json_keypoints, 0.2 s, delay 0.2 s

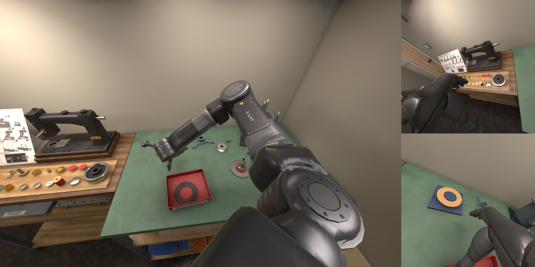R 479 -288 85, 11 3 -99, 52 -86 3, 96, tips 15 -21 118, 21 112 122, 4 116 120, -12 117 116, -28 110 98. L 530 146 418, 0 0 -100, -100 0 0, 96, tips 15 12 123, 21 -106 124, 4 -106 125, -13 -107 122, -28 -104 102. Base. Head -44 40. Camera 58 -60 649, 54 -53 -65, -69 -72 1
{"right": {"points": [466.2, -290.8, 204.0, 449.2, -237.9, 82.8, 509.0, -337.3, 86.7], "thumb": [14.6, -21.5, 117.9], "index": [21.1, 111.5, 121.8], "middle": [3.8, 116.0, 119.6], "ring": [-12.4, 116.7, 116.3], "little": [-27.7, 110.3, 98.0]}, "left": {"points": [530.7, 146.3, 538.0, 472.4, 146.4, 418.1, 588.4, 146.4, 417.9], "thumb": [15.1, 12.0, 123.1], "index": [21.1, -105.6, 124.2], "middle": [4.0, -106.2, 125.3], "ring": [-12.5, -106.9, 121.5], "little": [-28.1, -104.4, 102.2]}, "base": [0.0, 0.0, 0.000], "head": [-0.768, 0.703]}

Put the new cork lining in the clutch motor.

{"right": {"points": [569.4, -332.3, 198.5, 538.8, -286.8, 77.0, 627.3, -361.7, 82.1], "index": [21.2, 115.4, 118.9], "middle": [3.9, 116.0, 119.5], "ring": [-12.4, 116.8, 116.3], "little": [-27.8, 112.8, 96.1]}, "left": {"points": [530.8, 146.2, 538.2, 472.5, 146.3, 418.4, 588.5, 146.3, 418.1]}, "base": [0.0, -0.1, 0.000]}
